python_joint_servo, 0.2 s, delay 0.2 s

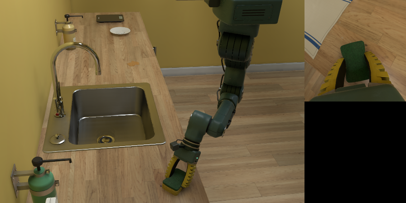R joints -59 -52 40 111 -8 -68 16, 226 201 929, 37 37 -85, 70 -71 0, 50. Torso joints 407. Base. Camera 458 1060 1822, -13 -84 -53, -99 14 2
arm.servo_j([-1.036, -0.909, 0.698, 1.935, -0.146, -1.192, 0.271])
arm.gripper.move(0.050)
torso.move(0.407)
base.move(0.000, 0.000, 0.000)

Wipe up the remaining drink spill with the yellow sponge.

arm.servo_j([-0.755, -0.903, 0.718, 1.941, 0.016, -1.209, -0.028])
arm.gripper.move(0.048)
